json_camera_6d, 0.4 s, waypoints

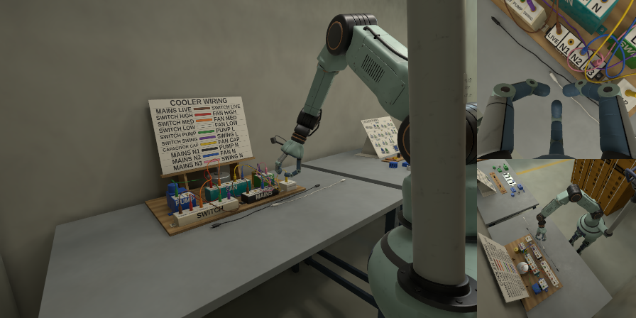R 178 63 1005, -40 90 19, 65 13 75, 23, tips 0 -20 133, 16 10 133, -17 10 133. Base. Camera 1227, -6 -97 -22
{"arm": {"position": [0.178, 0.063, 1.005], "rotation": [-0.647, -0.427, 0.632, 0.649, 0.127, 0.750], "gripper": 0.023, "thumb": [0.000, -0.020, 0.133], "index": [0.016, 0.010, 0.133], "middle": [-0.017, 0.010, 0.133]}, "base": [0.000, 0.000, 0.000]}

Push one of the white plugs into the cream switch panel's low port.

{"arm": {"position": [0.192, 0.102, 1.017], "rotation": [-0.478, -0.287, 0.830, 0.787, 0.279, 0.550], "gripper": 0.023, "thumb": [0.000, -0.019, 0.133], "index": [0.016, 0.010, 0.133], "middle": [-0.017, 0.011, 0.133]}, "base": [0.000, 0.000, 0.000]}
